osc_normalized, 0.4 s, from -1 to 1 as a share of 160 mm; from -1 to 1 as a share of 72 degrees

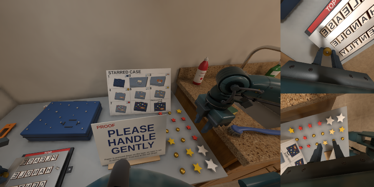R 302 -291 194, 0 0 -100, -100 1 0, 35. L 296 499 56, 1 -1 -100, -84 -54 0, 26. Base. Camera 114 -14 541, 77 -12 -62, -16 -99 0

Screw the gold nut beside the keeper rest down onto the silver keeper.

[0.000, 0.000, 0.000, 0.000, 0.000, 0.000, 0.37, -0.001, 0.000, -0.007, 0.000, -0.003, -0.485, 0.74, 0.000, 0.000, 0.000]
